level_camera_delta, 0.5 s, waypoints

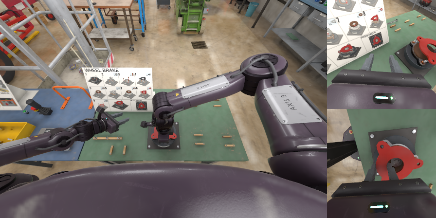R 2 597 201, 0 100 0, 1 0 100, 33. L -225 566 308, 50 59 64, 79 0 -61, 46. Base. Head 0 57. Camera 704, 0 84 54, 100 0 0

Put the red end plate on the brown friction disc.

R499510501501500499467 L500500500500500500500 B500500500
